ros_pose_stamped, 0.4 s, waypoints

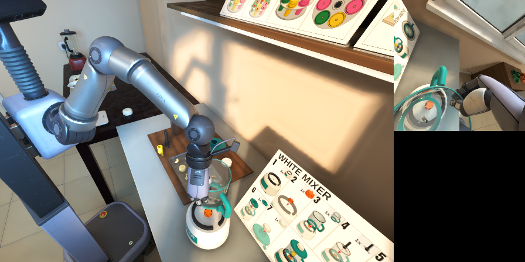R 175 -600 252, 31 8 -95, -86 -41 -31, 0, tips 14 34 103, 18 44 105, 4 43 105, -10 39 102. Base. Camera -84 -776 726, 62 48 -62, 61 -79 -1
pose: {position: {x: 0.1752, y: -0.6000, z: 0.2515}, orientation: {x: -0.833, y: 0.529, z: -0.108, w: 0.119}}
gripper: {position: 0.0000}
thumb: {thumb_x: 0.0137, thumb_y: 0.0339, thumb_z: 0.1032}
index: {index_x: 0.0178, index_y: 0.0437, index_z: 0.1051}
middle: {middle_x: 0.0044, middle_y: 0.0428, middle_z: 0.1045}
ring: {ring_x: -0.0103, ring_y: 0.0389, ring_z: 0.1025}
base: {forward: 0.0000, left: 0.0000, turn_left: 0.000}

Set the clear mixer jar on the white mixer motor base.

pose: {position: {x: 0.1543, y: -0.6123, z: 0.2356}, orientation: {x: -0.833, y: 0.529, z: -0.109, w: 0.118}}
gripper: {position: 0.0003}
thumb: {thumb_x: 0.0171, thumb_y: 0.0625, thumb_z: 0.0868}
index: {index_x: 0.0158, index_y: 0.0243, index_z: 0.0948}
middle: {middle_x: 0.0043, middle_y: 0.0328, middle_z: 0.0991}
ring: {ring_x: -0.0103, ring_y: 0.0388, ring_z: 0.1025}
base: {forward: 0.0001, left: 0.0001, turn_left: 0.000}
